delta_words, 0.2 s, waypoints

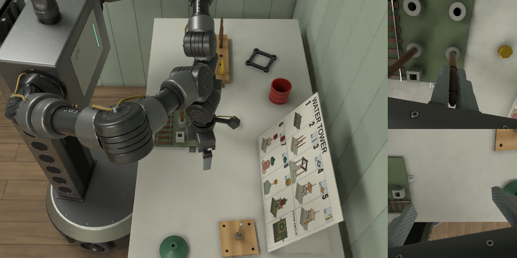R 19 996 629, 0 100 0, 21 0 -98, 110. L 31 1105 875, 0 100 0, 99 0 -14, 10. Base. Camera 1989, 0 82 57, 100 0 0

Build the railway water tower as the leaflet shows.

R right 0 cw 1 L right 1 down 28 tipaway 0 close 10 B500500500
